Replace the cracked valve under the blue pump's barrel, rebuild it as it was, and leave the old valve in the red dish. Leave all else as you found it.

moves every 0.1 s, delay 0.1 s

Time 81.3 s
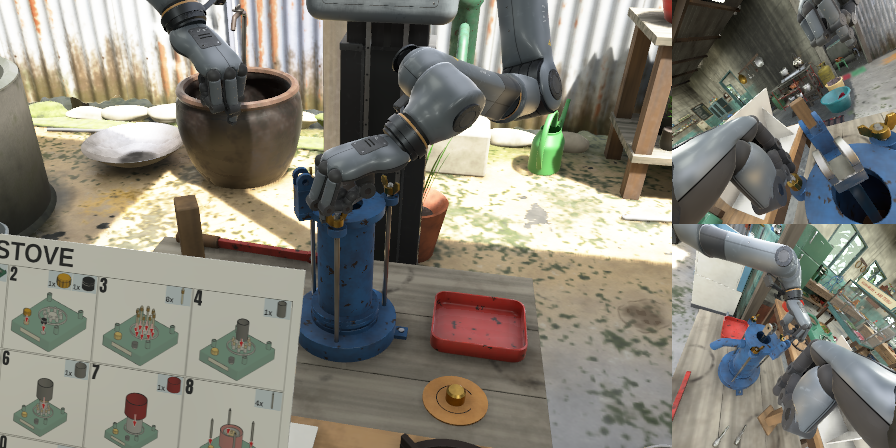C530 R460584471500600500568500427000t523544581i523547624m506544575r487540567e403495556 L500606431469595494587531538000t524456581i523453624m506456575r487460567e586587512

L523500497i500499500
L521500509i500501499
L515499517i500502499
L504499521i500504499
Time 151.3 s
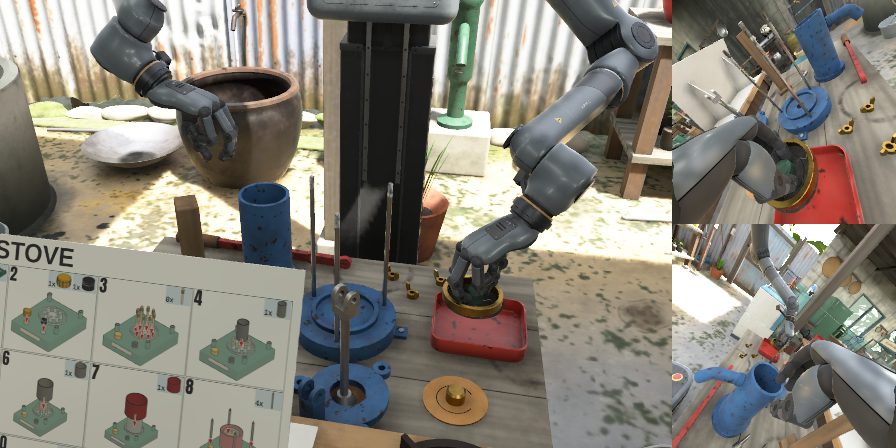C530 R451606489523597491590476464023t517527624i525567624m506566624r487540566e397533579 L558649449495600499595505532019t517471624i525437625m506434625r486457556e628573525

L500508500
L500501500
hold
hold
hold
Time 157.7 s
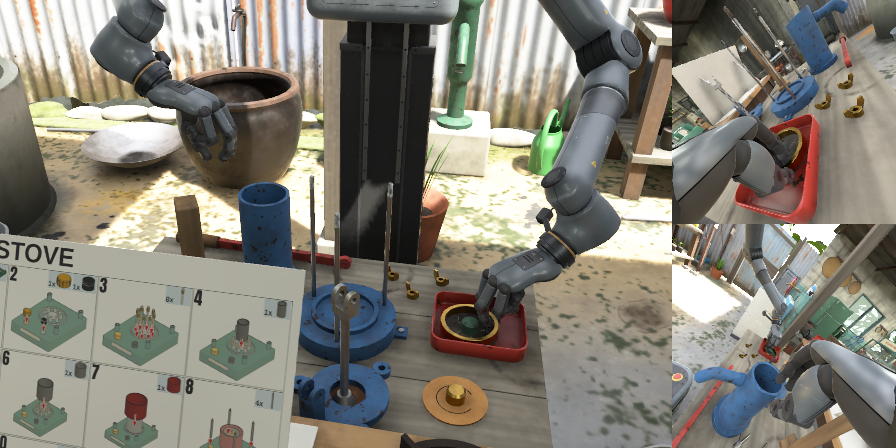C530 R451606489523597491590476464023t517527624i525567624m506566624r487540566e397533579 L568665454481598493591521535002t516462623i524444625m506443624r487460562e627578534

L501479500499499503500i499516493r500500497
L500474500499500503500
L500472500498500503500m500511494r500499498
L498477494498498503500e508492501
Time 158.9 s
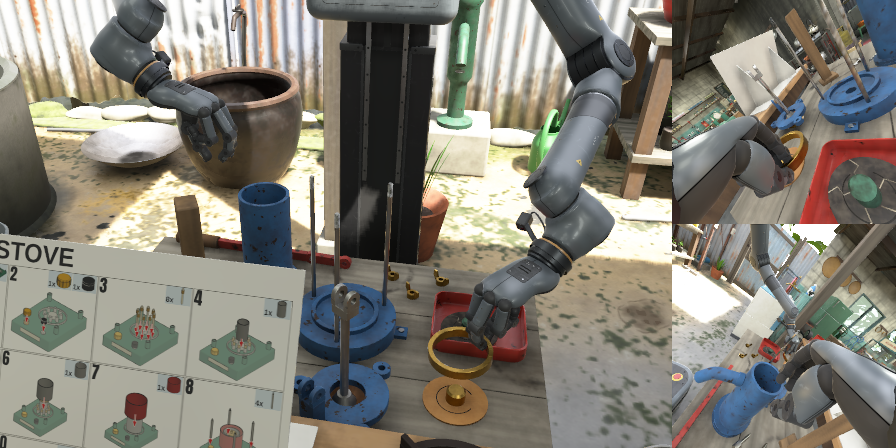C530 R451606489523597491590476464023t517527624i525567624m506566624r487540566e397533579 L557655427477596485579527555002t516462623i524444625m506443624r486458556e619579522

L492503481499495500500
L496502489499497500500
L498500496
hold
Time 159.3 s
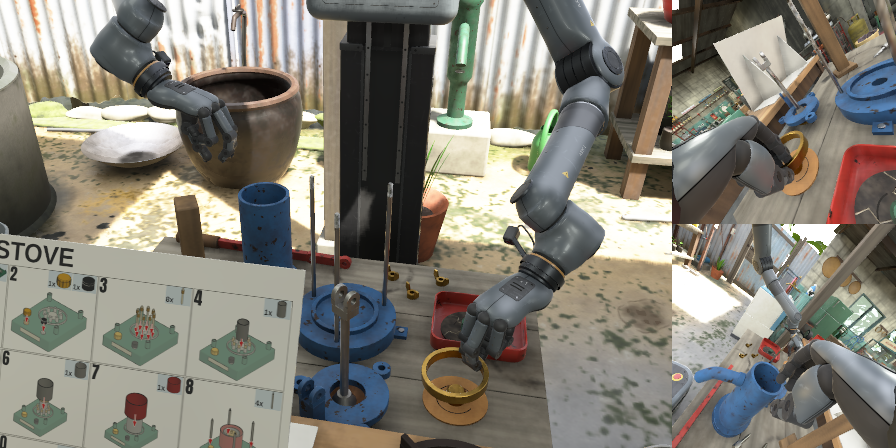C530 R451607489523597491590476464023t517527624i525567624m506566624r487540566e397533579 L554656420478596483576527560002t516462623i524444625m506443624r486458556e612581516

hold
hold
L503507500499500501500
L505515500499500503500
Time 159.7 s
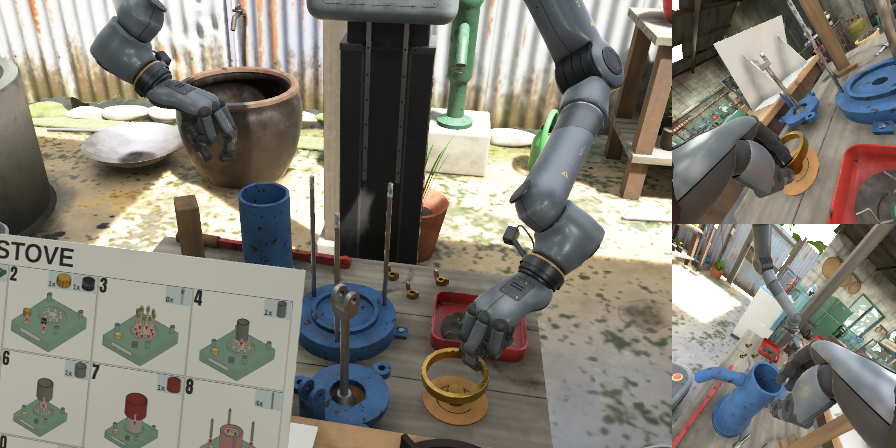C530 R451606489523597491590476464023t517527624i525567624m506566624r487540566e397533579 L554657420478596483576528559002t516462623i524444625m506443624r486458556e612581516

L504516501499500503500
L502513500
L501511500t505476489i499517492r500499500
L500507500
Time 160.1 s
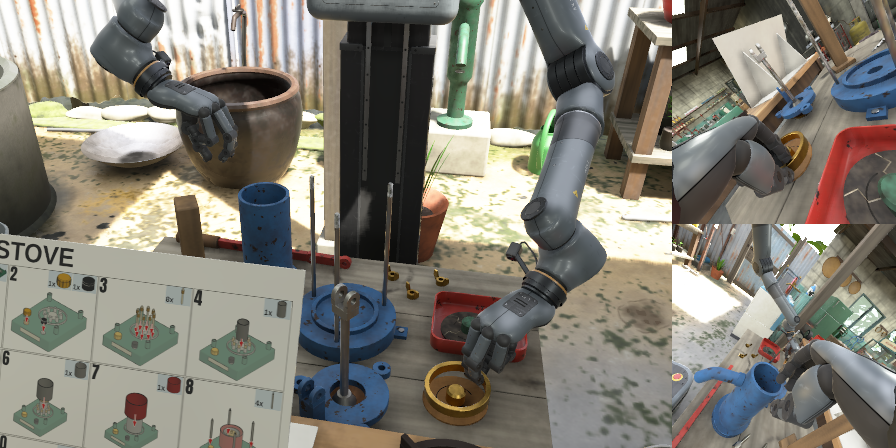C530 R451606489523597491590476464023t517527624i525567624m506566624r487540566e397533579 L556664420476595482575530559002t516462623i524444625m506443624r486458556e608582515

L500503500
hold
hold
hold
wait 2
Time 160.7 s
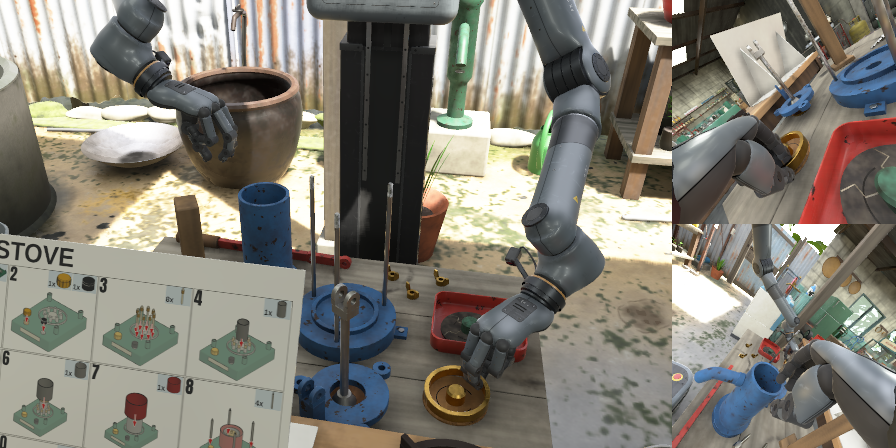C530 R451607489523597491590476464023t517527624i525567624m506566624r487540566e397533579 L556665420476595482575530559002t517461622i524444625m506443624r486457556e607583515

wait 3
L499501500
L498502499t505477490m500512493
hold
L500499499
hold
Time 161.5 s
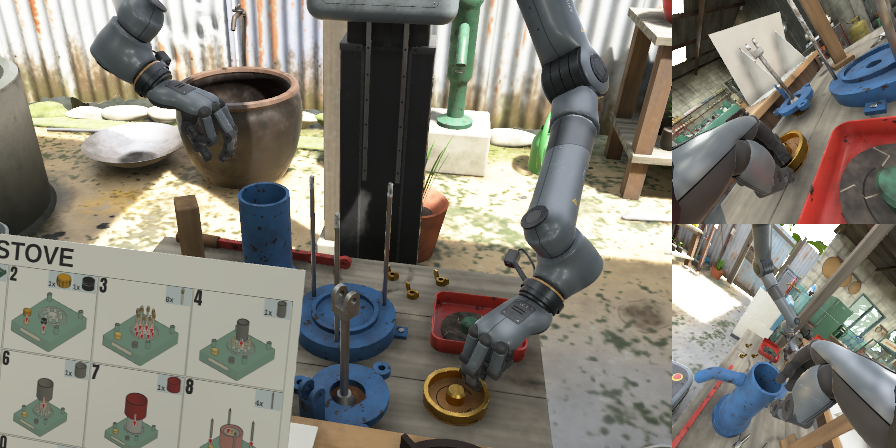C530 R451607489523597491590476464023t517527624i525567624m506566624r487540566e397533579 L555666419476595482575530559002t517462623i524444625m506443624r486457556e606583514

hold
Lt503482493i499513495m500508496
Lt501494498i500505498m500503498
Lt500501500i500499500m500499500
Lt500501500i500499500m500499500
Lt500501500i500499500m500498500
L500497500t500501500i500498500m500498500
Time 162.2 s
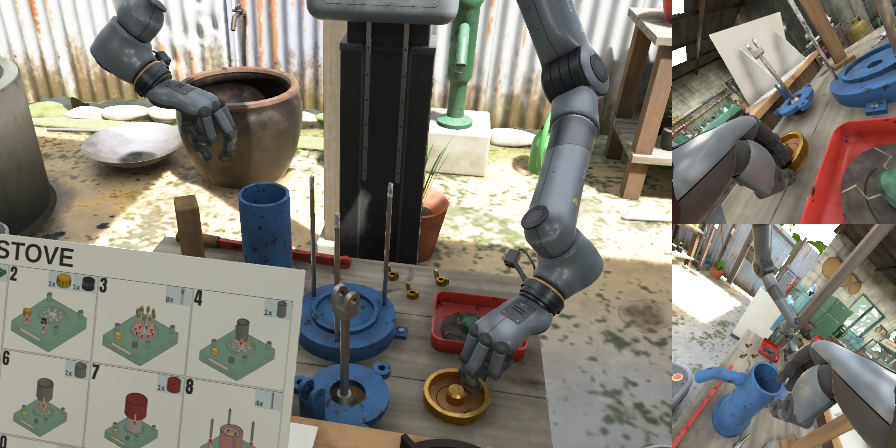C530 R451607489523597491590476464023t517527624i525567624m506566624r487540566e397533579 L555666419476595482575530559006t517464623i524442625m506441624r486457556e605583514

L500487500500499500500t500505500i501493500m500495500r500501502
L499477499501497499500t500513500i501488499m500489500r500501505
L495477497504493497500t500514500i501488499m500488500r500501505
L491480494506488495500t500509500m500492500r500501505
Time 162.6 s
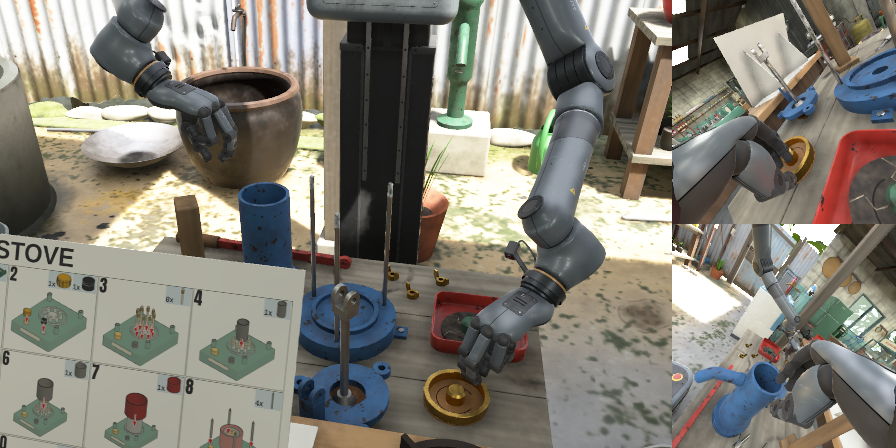C530 R451607489523597491590476464023t517527624i525567624m506566624r487540566e397533579 L555661419477596482574529561018t517470623i525435625m506435624r487458558e609582515

L488485491506485495500r500501505
L487491490506484495500r500501504
L490500491506485494500r500501503
L491506492506486494500
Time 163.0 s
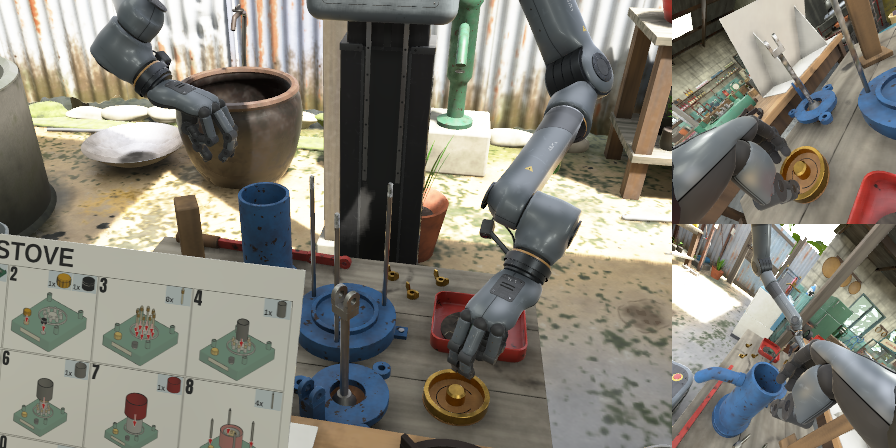C530 R451606489523597491590476464023t517527624i525567624m506566624r487540566e397533579 L551654416487598487562518576035t517479623i526427624m506428624r487459565e607584516

L492509493505488496500
L493510494503490497500
L495509496503493497500
L496506497502495498500
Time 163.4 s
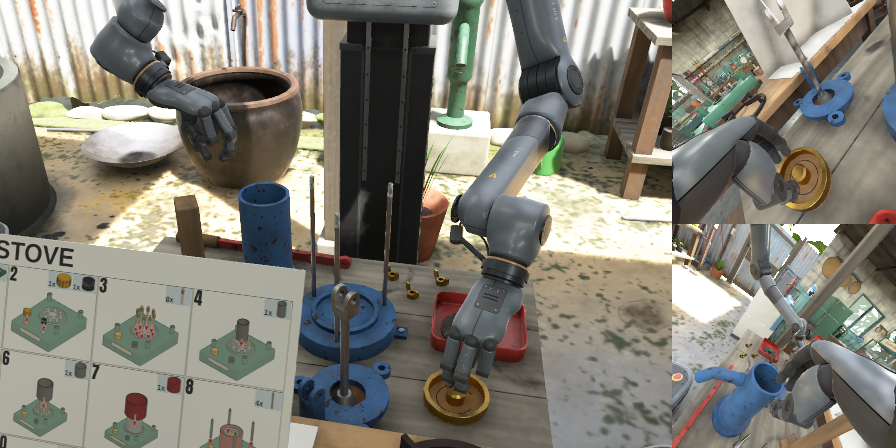C530 R451606489523597491590476464023t517527624i525567624m506566624r487540566e397533579 L547657413495600493548508587035t517479623i526427624m506427624r487460566e595587515

hold
L500501500500499499500
hold
hold
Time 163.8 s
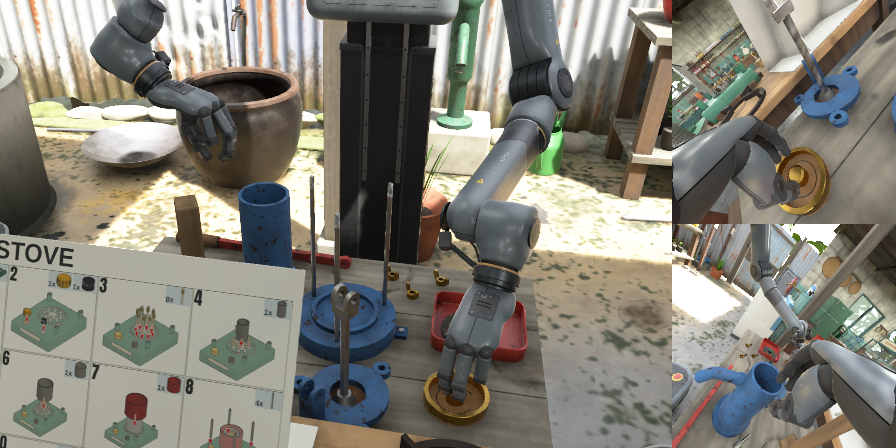C530 R451607489523597491590476464023t517527624i525567624m506566624r487540566e397533579 L546659412497600495544506589035t517479623i526427624m506427624r487460566e592588514

hold
L500508501
L499515502
L499515502
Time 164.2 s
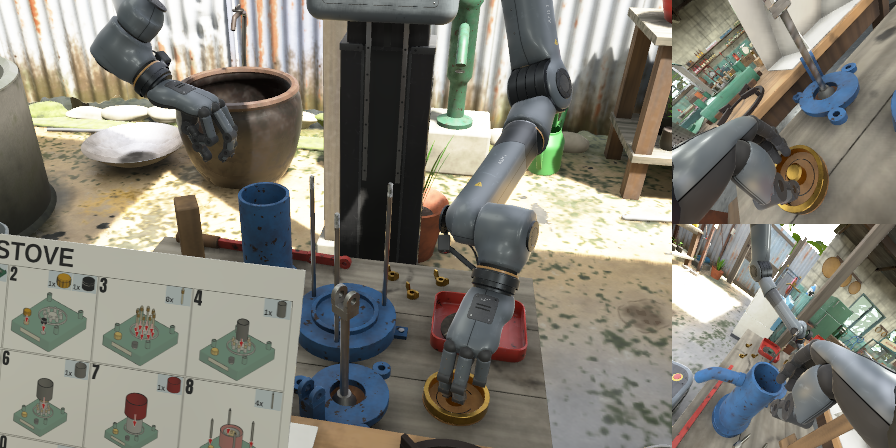C530 R451606489523597491590476464023t517527624i525567624m506566624r487540566e397533579 L546661412498600495544505589035t517479623i526427624m506427624r487460566e591588514

L500512501
L500507500
hold
hold
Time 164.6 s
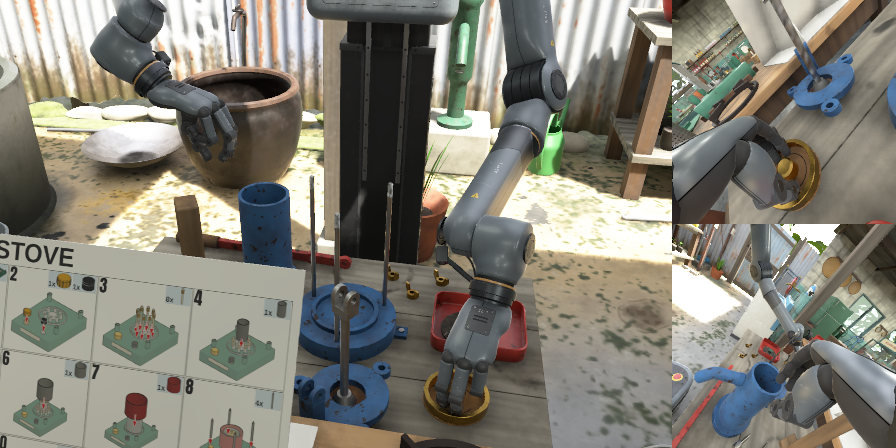C530 R451606489523597491590476464023t517527624i525567624m506566624r487540566e397533579 L546666413498600495544505589035t517479623i526427624m506428624r487460566e589588514

hold
Lt500496500i500504500m500504500
hold
Lt500496500i500504500m500504500
Lt500497500i500504500m500504500
Lt500497500i500504500m500504500
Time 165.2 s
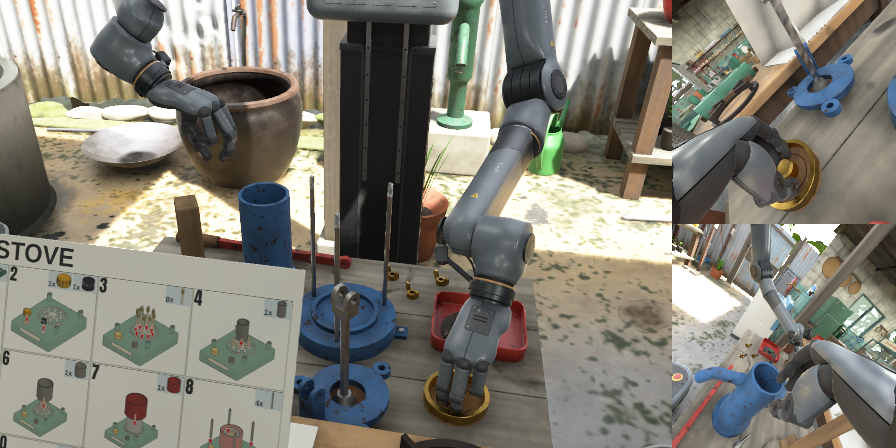C530 R451606489523597491590476464023t517527624i525567624m506566624r487540566e397533579 L546666413498600495544505589027t517475623i525432624m506432624r487460566e589588514

Lt500497500i500504500m500504500
Lt500497500i500499500m500499500
Li500501500m500501500
Lt501489497i500506498m500505498r500500498
Lt502482494i499511497m500510496r500500497
L500494500t502481494i499511497m500511496r500500497
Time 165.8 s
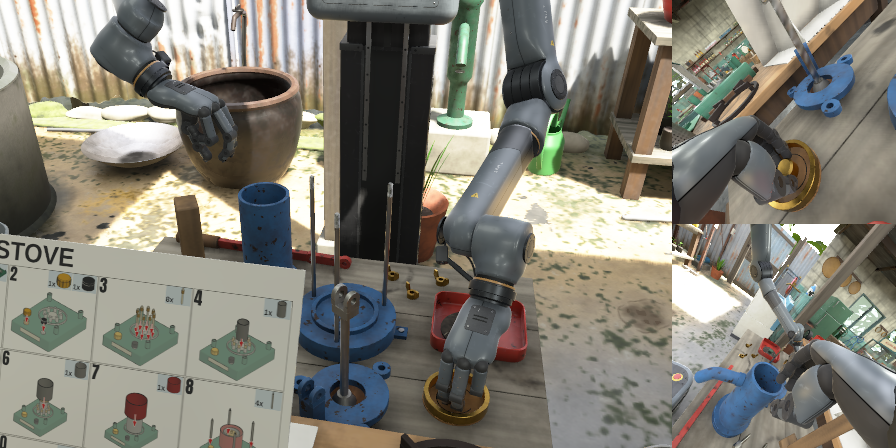C530 R451606489523597491590476464023t517527624i525567624m506566624r487540566e397533579 L546666413498600495544505589021t517471623i525434624m506434624r487460565e589588514

L500484500t502481494i499512497r500500497
L497471503500499500500i499511497r500500497
L491460510500497500500r500500497
L485454516500494500500r500500497
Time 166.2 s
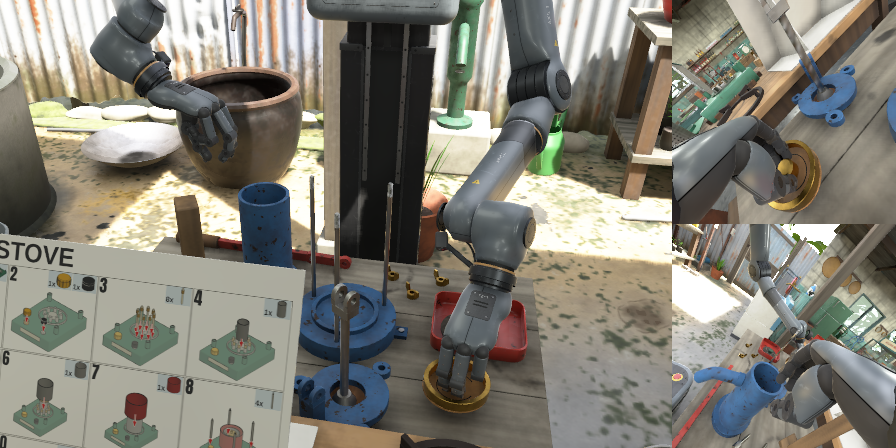C530 R451607489523597491590476464023t517527624i525567624m506566624r487540566e397533579 L545658414498600495543505590020t517471623i525435624m506435624r487460561e591589515

L481453520501493500500e503507516
L479453521501492500500r500499498e499506513
L479453521500492500500
L479453521500493500500
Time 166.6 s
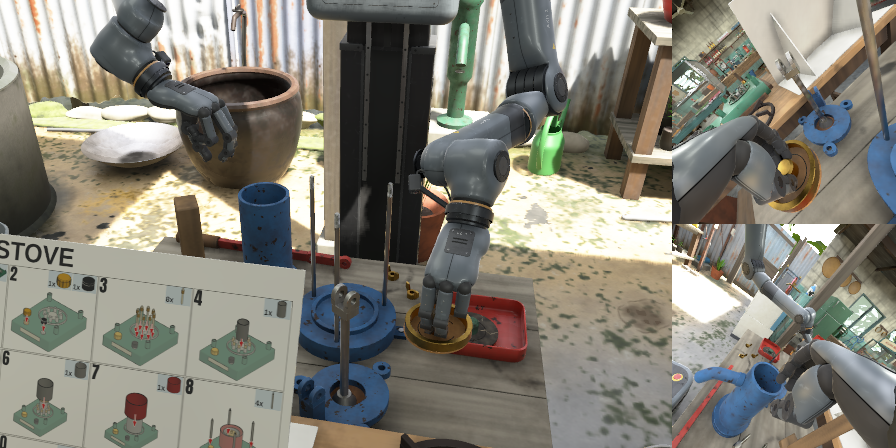C530 R451607489523597491590476464023t517527624i525567624m506566624r487540566e397533579 L537638422498600496534505594020t517471623i525435624m506436624r487459558e593592522

L479453522501493500500r500499499
L479453521501492500500
L478454521501492500500
L477453522501493500500r500499499e488497490
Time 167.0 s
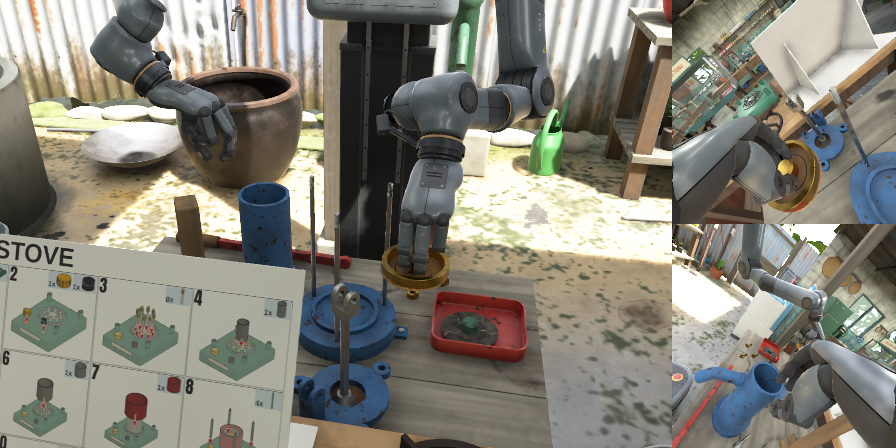C530 R451607489523597491590476464023t517527624i525567624m506566624r487540566e397533579 L528618431499600496523504597020t517471623i525435624m506436624r487458557e588594525

L477453522501493500500e492494483
L475456524501491500500e491492479
L471462528501490500500e487492479
L467474531501489500500e487490479
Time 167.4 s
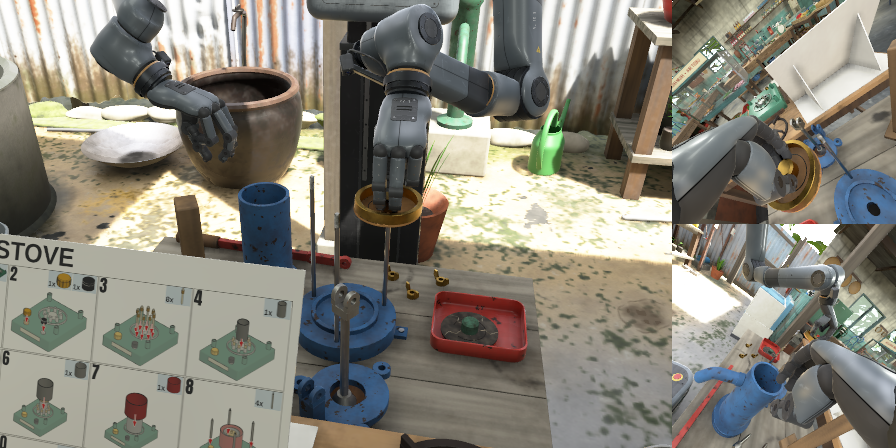C530 R451606489523597491590476464023t517527624i525567624m506566624r487540566e397533579 L518599441499600497510503599020t517471623i525435624m506436624r486457556e584592520

L465489533501489500500e490489478
L473510526501491499500e497493487
L487533512e504501502
L497548503501499500500e510506512
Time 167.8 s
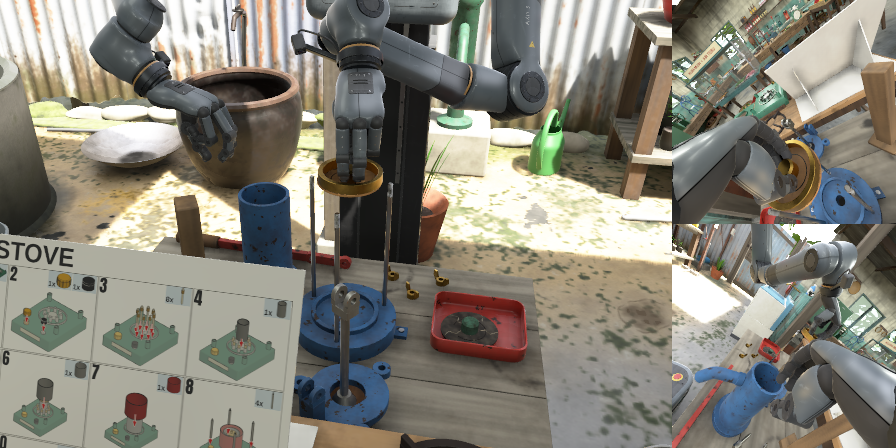C530 R451606489523597491590476464023t517527624i525567624m506566624r487540566e397533579 L506599453500600497496503600020t517471623i525435624m506436624r486457556e580588513

L500553500e511507514
L500554500e510506513
L499553500e507505512
L499553500e504504510
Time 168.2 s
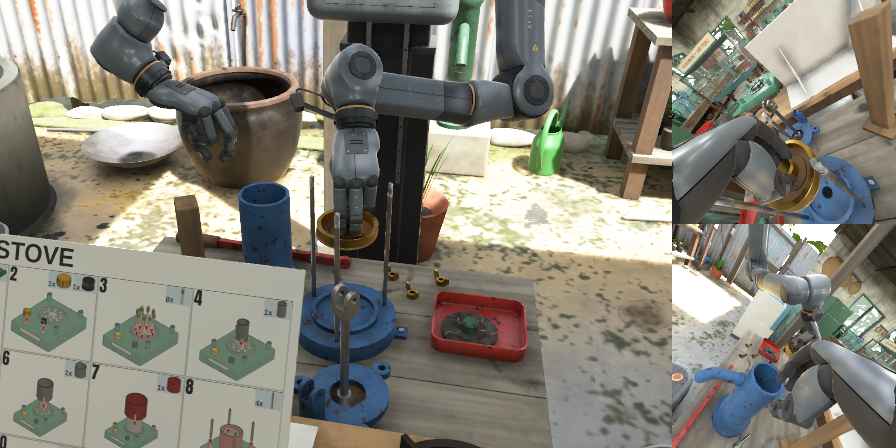C530 R451606489523597491590476464023t517527624i525567624m506566624r487540566e397533579 L506622453500600498496502600020t517471623i525435624m506436624r486457556e584591518

L500551499e502504508
L501546500e500503506
L500540500e498502504
L499530500
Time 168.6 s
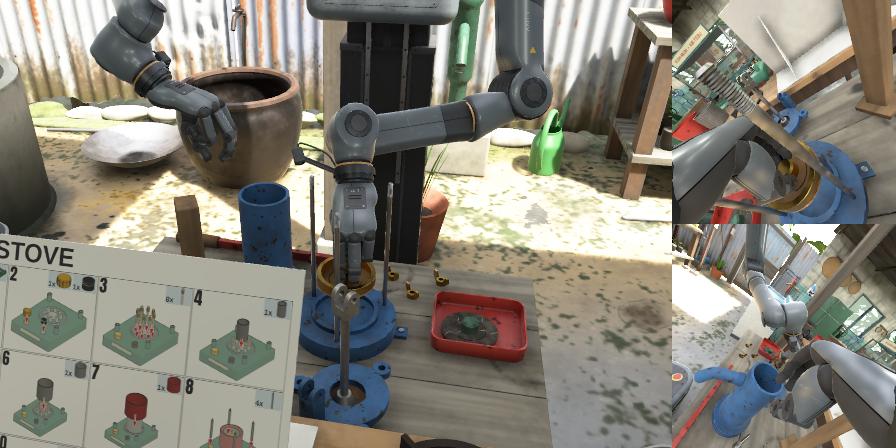C530 R451606489523597491590476464023t517527624i525567624m506566624r487540566e397533579 L506644453500600499496501600020t517471623i525435624m506436624r486457556e585592521

L499521500
L500512500
L501504500
hold
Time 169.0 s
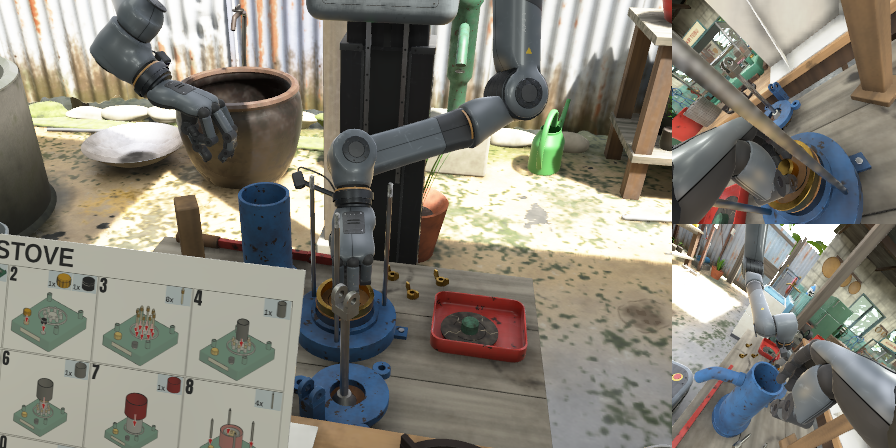C530 R451607489523597491590476464023t517527624i525567624m506566624r487540566e397533579 L506653453500600499496501600020t517471623i525435624m506436624r486457556e583593522

hold
hold
hold
L500503500499500500500
L500508501498500501500
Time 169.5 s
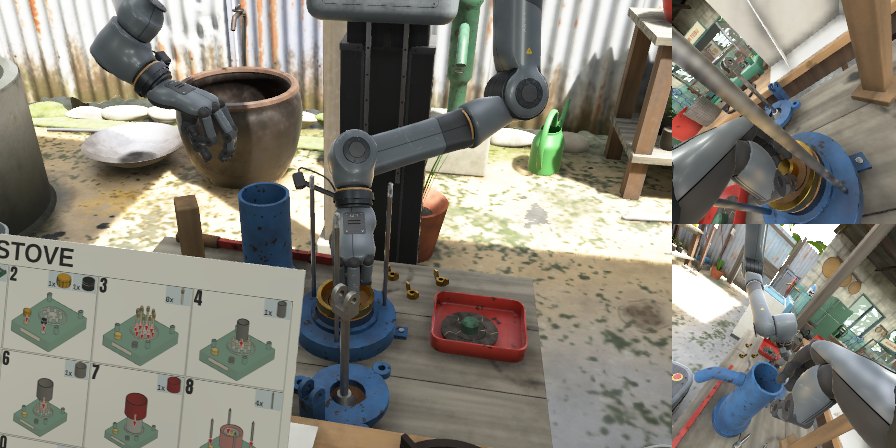C530 R451607489523597491590476464023t517527624i525567624m506566624r487540566e397533579 L506653453500600498496502600020t517471623i525435624m506436624r486457556e583593522

L500509501
L501507500
L500505500
L500505500
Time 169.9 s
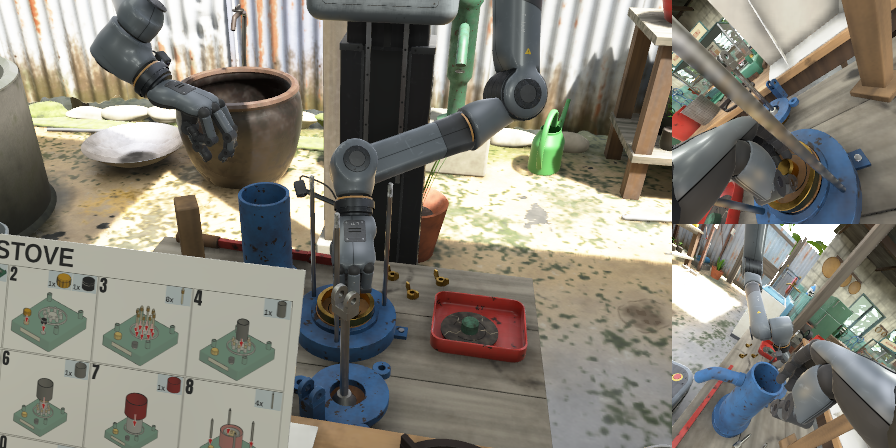C530 R451607489523597491590476464023t517527624i525567624m506566624r487540566e397533579 L506657453499600497496503600020t517471623i525435624m506436624r486457556e583593523

L500503501
hold
hold
L500500500
hold
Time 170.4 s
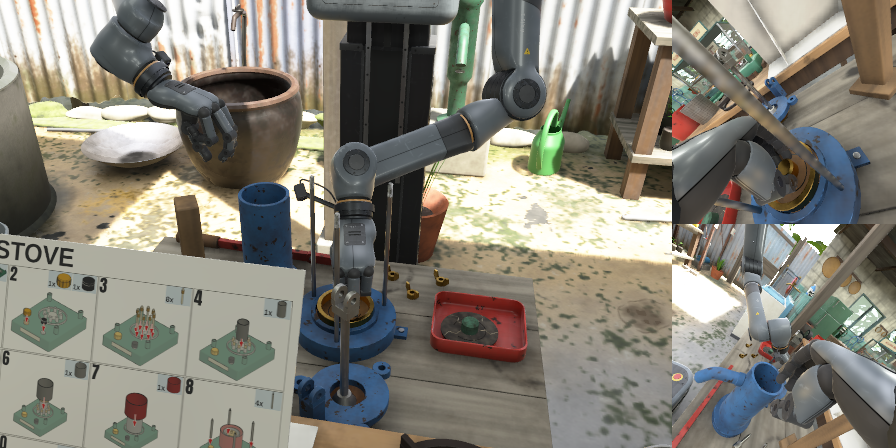C530 R451606489523597491590476464023t517527624i525567624m506566624r487540566e397533579 L506658453499600497496503600020t517471623i525435624m506436624r486457556e583593523

hold
R503504500500498497500 Lt501485496i499508498m500507498
R505508499499495495500 Lt500495499i500503499m500503499
R507510498498492493500 Lt500501500i500499500m500499500
R509512499498490491500 Lt500501500i500499500m500499500
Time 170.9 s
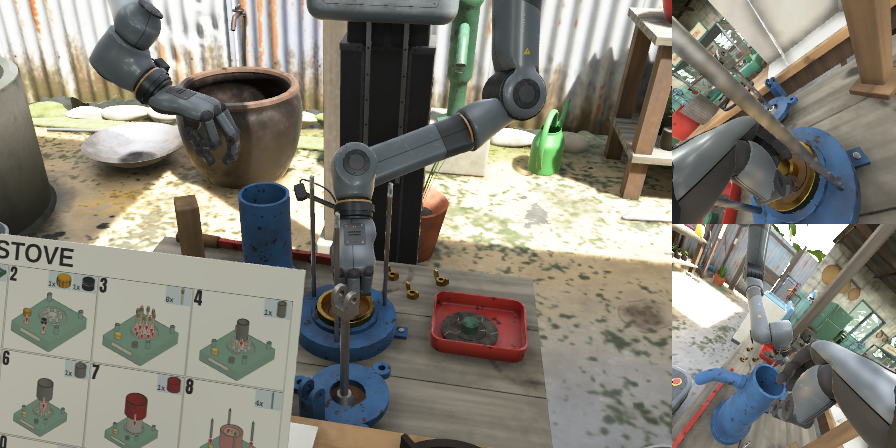C530 R452609489528596491591471469023t517527624i525567624m506566624r487540566e398538578 L506658453499600497496503600021t517472623i525434624m506435624r486457556e583593523

R509513499498490490500e507529490 Lt500501500i500498500m500498500
R508513498498491491500 L500498500t500502500i500498500m500498500
R507510499498493493500 L500492500t500505500i500495500m500494500r500501502
R507508499498494494500 L500486500m500495500r500501505
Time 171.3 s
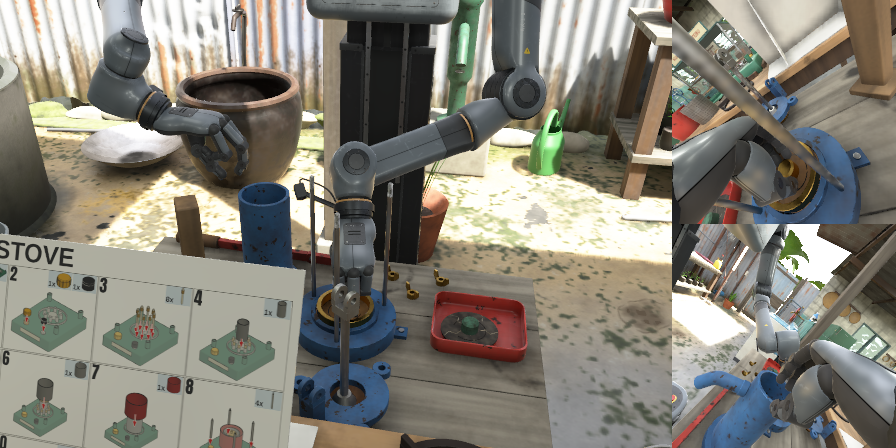C530 R457614488542590493589457483023t517527624i525567624m506566624r487540566e401550574 L506657453499600497496503600026t517475623i525432624m506432624r486457557e583593523

R505506500499495495500 L501481501r500502506
R503504500499497497500 L501476501r500502506e506499497
R502503500 L501467500r500501505e506498495
R501501500 L500457500e504498495
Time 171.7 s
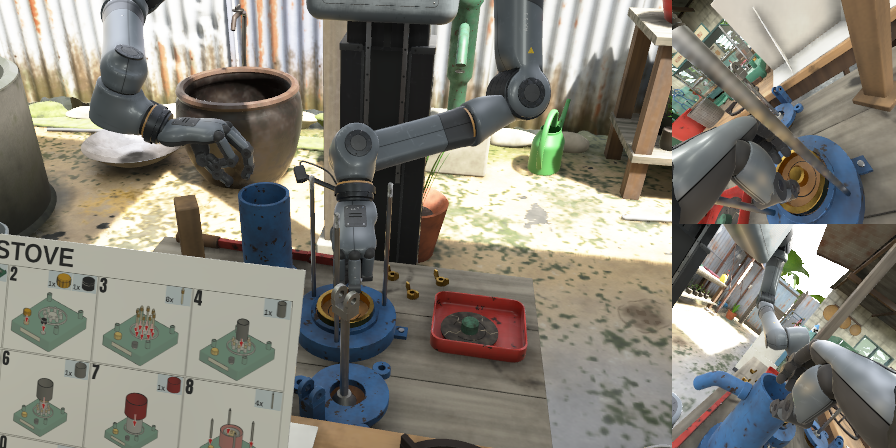C530 R459616488548587494587452490023t517527624i525567624m506566624r487540566e403556572 L506648453499600497496503600034t516478623i526428625m506428625r487460564e585593523

R500500500500500500500 L500451501r500500502e502497495
L501446500e500497492
L501446500e497496490
L500445500e494495489
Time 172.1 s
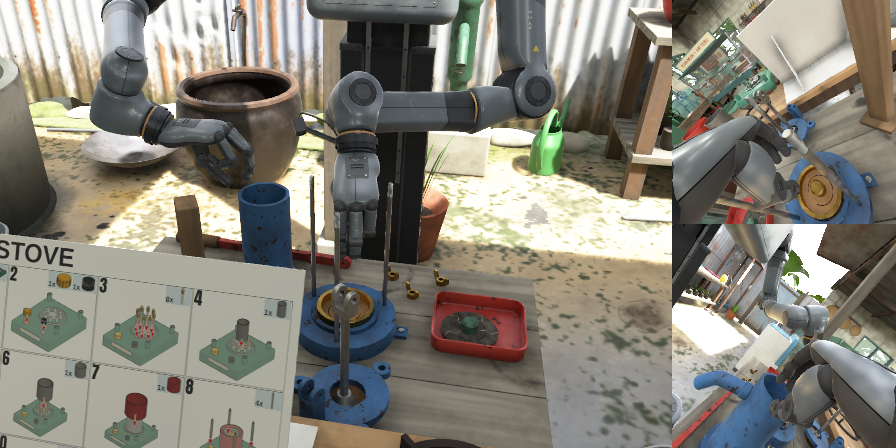C530 R459617488548587494587451490023t517527624i525567624m506566624r487540566e403557572 L506626453499600496496503600034t516479623i526428625m506428625r487460566e586592520

L500445501e491494487
L500447501e490494486
L498455505499505501500
L495466509497511502500
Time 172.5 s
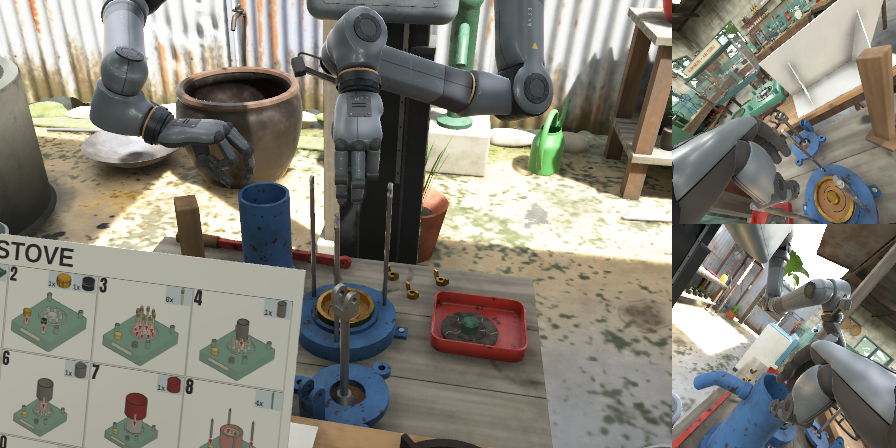C530 R459617488548587494587452490023t517527624i525567624m506566624r487540566e403557572 L506603454499600496497504600034t516479623i526428625m506428625r487460566e583590515

L493483511496515503500
L492497513496517504500
L493503514496517504500
L492504514496518504500
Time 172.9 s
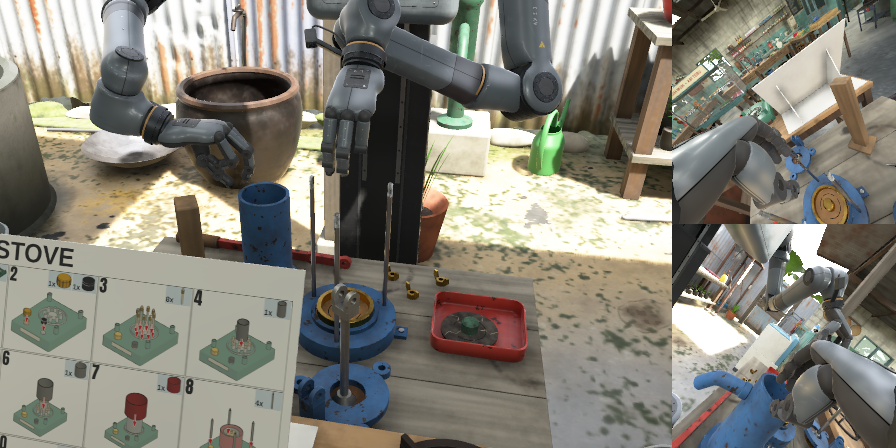C530 R459617488548587494587452490023t517527624i525567624m506566624r487540566e403557572 L503597459492599492519510598034t516479623i526428625m506428625r487460566e587589515

L491504514496518504500
L492504514495518504500
L492504514495518504500e523496504
L492505514496518504500
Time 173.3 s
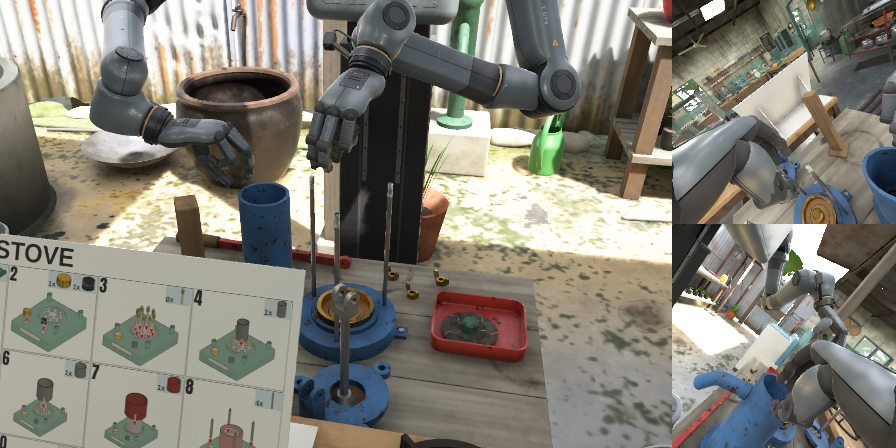C530 R459617488548587494587452490023t517527624i525567624m506566624r487540566e403557572 L499599465484598488544518588034t517479623i526428625m506428625r487460566e596589519

L492506513496518504500
L492507513496518504500
L492509514496518504500
L492510514496518504500
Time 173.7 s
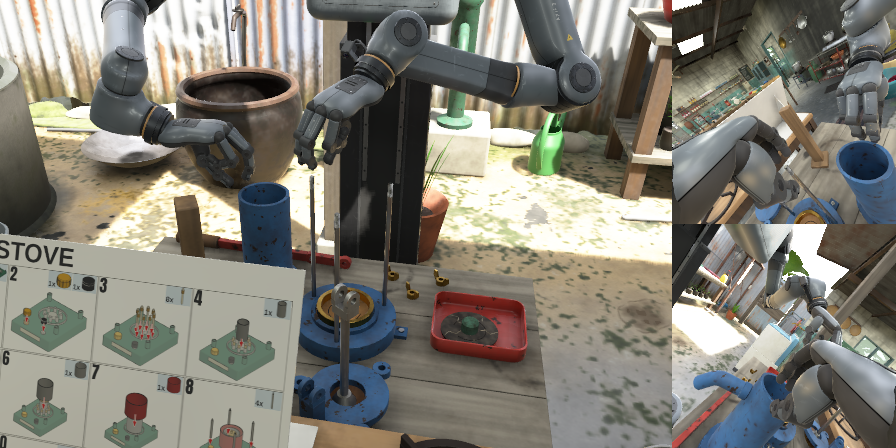C530 R459617488548587494587452490023t517527624i525567624m506566624r487540566e403557572 L495601471474596488565526572034t517479623i526428625m506428625r487460566e605587520

L492512513496518504500
L492513513496518504500
L491514513496518504500
L491515513496519504500
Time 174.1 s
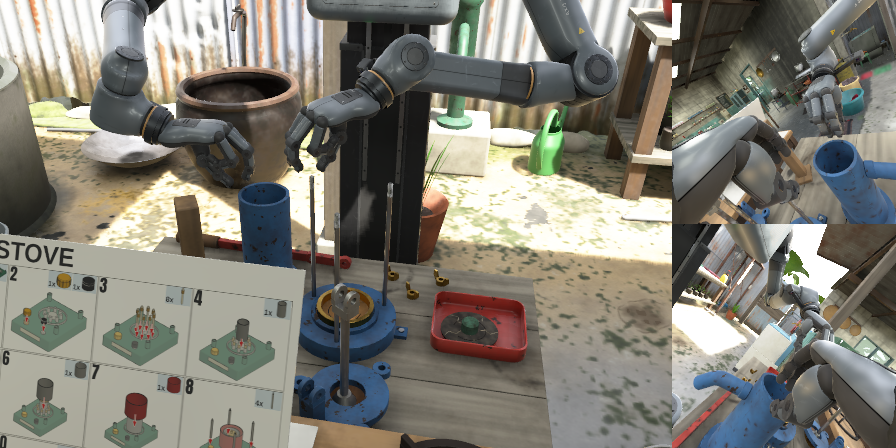C530 R459617488548587494587452490023t517527624i525567624m506566624r487540566e403557572 L491606477466593490579535550034t517479623i526428625m506428625r487460566e611583519

L491515513496519505500
L492515513496518504500
L492515513496518504500
L492514513496517504500
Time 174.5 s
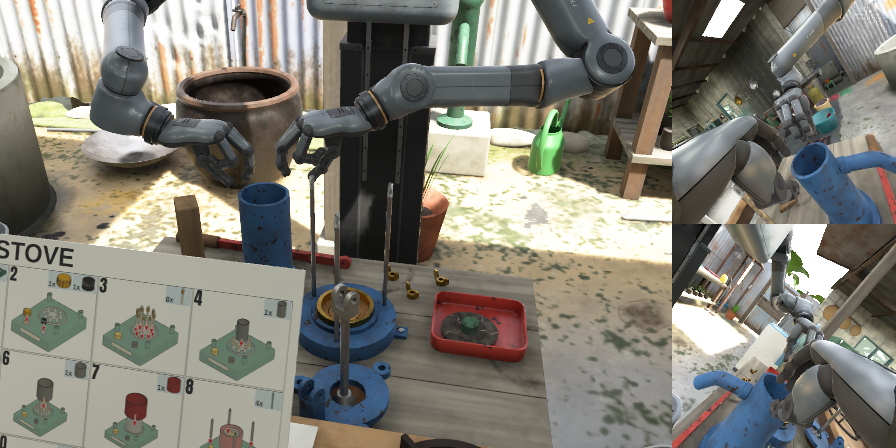C530 R459617488548588494587452490023t517527624i525567624m506566624r487540566e403557572 L487613483457590494587543524034t517479623i526428625m506428625r487460566e615578514

L493512511497515503500
L494511509498512502500
L496508506498509502500
L497505505499507502500
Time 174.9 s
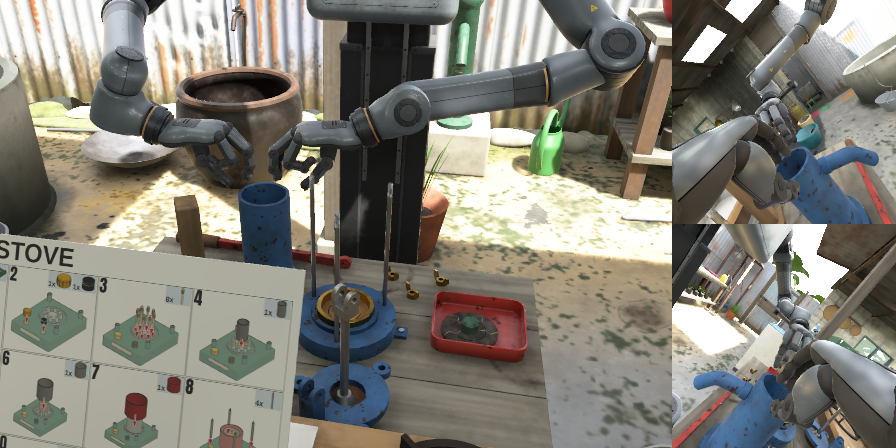C530 R459617488548588494587452490023t517527624i525567624m506566624r487540566e403557572 L484618487452588499588548504034t517479623i526428625m506428625r487460566e614570504

L499503503
L500501501500501500500
hold
hold
Lt500495500i500505500m500505500
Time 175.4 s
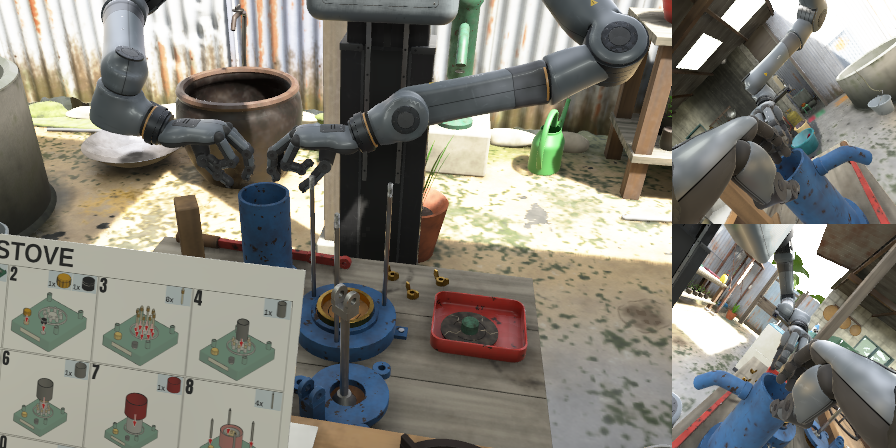C530 R459617488548587494587452490023t517527624i525567624m506566624r487540566e403557572 L484619488451587501587549499034t517479623i526428625m506428625r487460566e613567500

hold
hold
Lt501496499m500502499
Lt500499500i500501500m500501500
Lt500497499i500502499m500502499
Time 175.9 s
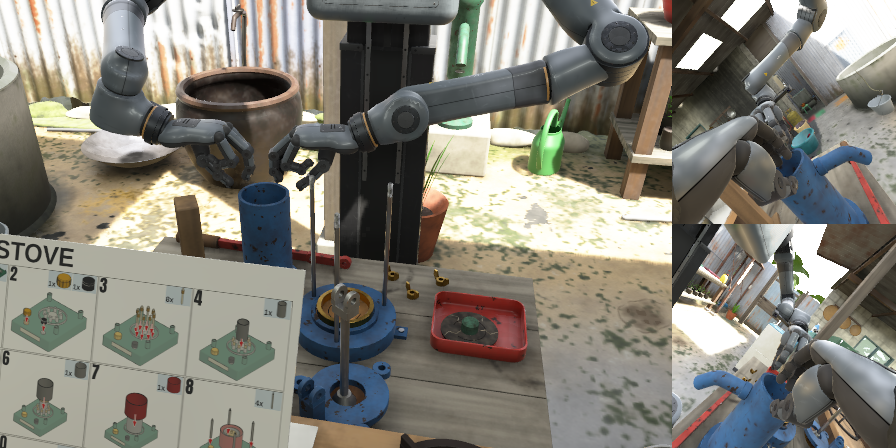C530 R459617488548587494587452490023t517527624i525567624m506566624r487540566e403557572 L484619488451587501587549500023t517472623i525433625m506433624r487460566e613567500

R501504498 L499504498t501491498i500505499m500505499r500500497
R504511495 L496511494500501500500t500500501i500500501m500500501r500499500
R505517494 L495516492t500497500i500502500m500501500r500500499
R502518496 L497517495500501500500t499505502i500498501m500497501r500500502
